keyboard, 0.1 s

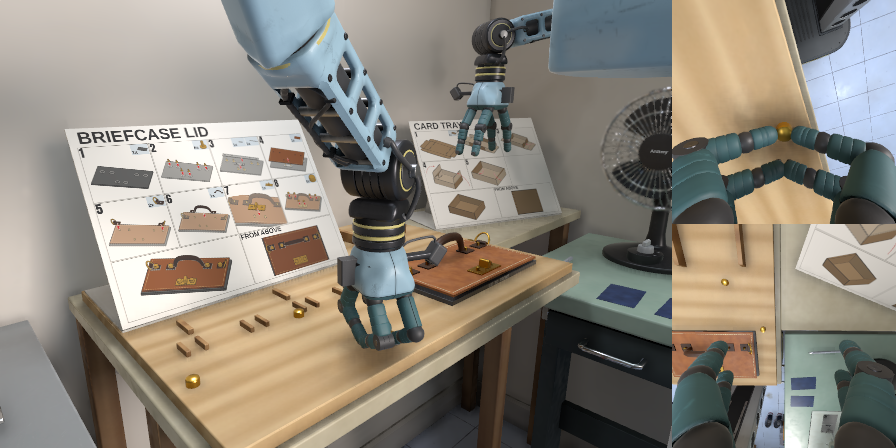R 318 95 993, -1 100 -1, 74 1 67, 112, tips 19 -66 131, 19 66 131, -19 66 131, -19 -66 131. L 46 291 502, 0 100 0, 38 0 -92, 10, tips 19 13 108, 19 -13 108, -19 -6 108, -19 6 108. Base. Camera 314, 0 26 97, 100 1 0

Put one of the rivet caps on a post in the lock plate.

L> d14 r2 w16 q3 x10
